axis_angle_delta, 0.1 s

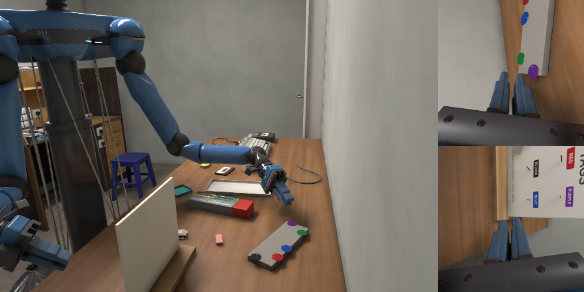R 580 -220 139, 41 71 -58, 38 44 81, 9. L 681 418 84, 86 -29 -42, -44 1 -90, 12. Camera 1209 -304 521, -74 62 -27, 65 76 -5

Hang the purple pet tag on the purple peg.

right position: 0.0 0.0 0.0; gripper: 0.9
left position: 0.3 2.3 -2.0; rotation: 0.90 -0.38 0.22 5.8
